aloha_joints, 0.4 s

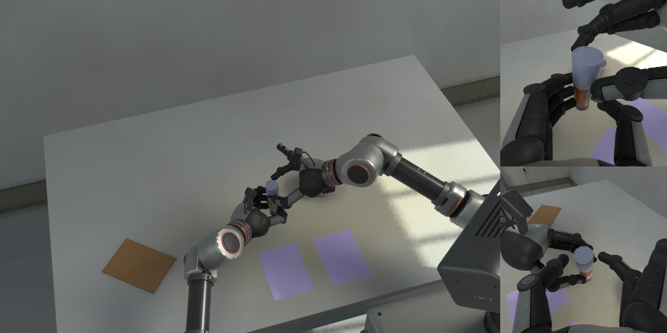R joints 50 4 -46 76 -127 53 -113, 661 160 862, 43 73 -53, 89 -45 11, 45, tips 0 -33 145, 23 102 130, 0 31 147, -23 102 130. L joints 21 31 -20 89 -98 41 -139, 663 167 804, 64 -69 -34, -73 -68 0, 24, tips 0 21 144, 23 -19 146, 0 -21 146, -23 -17 146. Torso joints 591. Camera -269 416 2005, 66 -14 -74, -26 -96 -5
[0.359, 0.547, -0.355, 1.548, -1.711, 0.716, -2.431, 0.19, 0.000, 0.021, 0.144, 0.023, -0.019, 0.146, 0.000, -0.021, 0.146, -0.023, -0.017, 0.146, 0.879, 0.075, -0.807, 1.318, -2.218, 0.919, -1.977, 0.36, 0.000, -0.033, 0.145, 0.023, 0.102, 0.130, 0.000, 0.031, 0.147, -0.023, 0.102, 0.130, 0.591]

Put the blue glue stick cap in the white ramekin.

[0.359, 0.547, -0.355, 1.549, -1.711, 0.717, -2.431, 0.07, 0.000, -0.009, 0.129, 0.023, -0.001, 0.139, 0.000, -0.001, 0.139, -0.023, -0.002, 0.140, 0.875, 0.071, -0.809, 1.306, -2.220, 0.907, -1.985, 0.23, 0.000, -0.024, 0.145, 0.023, 0.102, 0.129, 0.000, 0.021, 0.147, -0.023, 0.102, 0.129, 0.591]
